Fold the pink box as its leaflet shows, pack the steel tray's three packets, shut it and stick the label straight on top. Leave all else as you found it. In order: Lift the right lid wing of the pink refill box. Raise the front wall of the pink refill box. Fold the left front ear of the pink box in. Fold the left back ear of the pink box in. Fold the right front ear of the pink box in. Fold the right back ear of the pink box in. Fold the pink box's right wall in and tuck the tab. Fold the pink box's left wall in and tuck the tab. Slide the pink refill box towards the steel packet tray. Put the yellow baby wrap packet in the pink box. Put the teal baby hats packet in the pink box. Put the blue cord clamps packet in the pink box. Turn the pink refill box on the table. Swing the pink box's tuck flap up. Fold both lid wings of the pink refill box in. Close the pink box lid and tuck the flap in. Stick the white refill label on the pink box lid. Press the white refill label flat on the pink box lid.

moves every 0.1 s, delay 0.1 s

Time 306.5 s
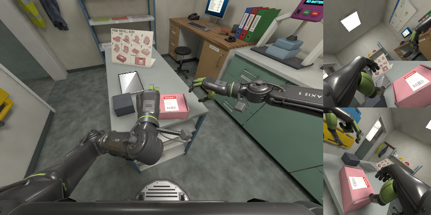C548 R547587347457585531431447550051t515513624i521580626m504580626r487581621l472582609e632538267 L497576327494571571500571429052t515487624i524420625m506420625r490460566l479461560e440603293 E500549

hold
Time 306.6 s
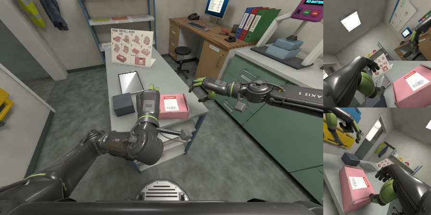C548 R547587347457585531431447550051t515513624i521580626m504580626r487581621l472582609e632538267 L497576327494571571500571429052t515487624i524420625m506420625r490460566l479461560e440603293 E500549

done
